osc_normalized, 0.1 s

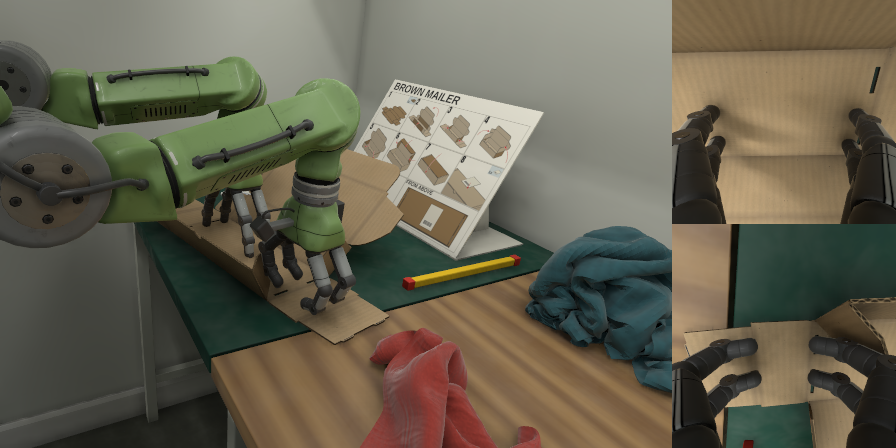R 466 -185 18, 0 8 -100, -3 100 8, 45, tips 18 -31 130, 18 30 130, -18 31 130, -18 -31 130. L 507 50 15, 0 0 -100, 2 100 0, 126, tips 19 74 147, 18 -73 147, -18 -73 147, -18 74 147. Base. Camera 77 -632 371, 65 66 -38, 73 -67 9

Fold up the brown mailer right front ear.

[-0.041, 0.028, 0.003, 0.000, 0.000, 0.000, 0.28, 0.000, 0.000, 0.000, 0.000, 0.000, 0.000, 0.000, 0.000, 0.000, 0.000, 0.000, 0.000, 0.000, 0.000, 0.000, 0.000, 0.000, 0.000, -0.84, 0.000, 0.000, 0.000, 0.000, 0.000, 0.000, 0.000, 0.000, 0.000, 0.000, 0.000, 0.000, 0.000, 0.000, 0.000]
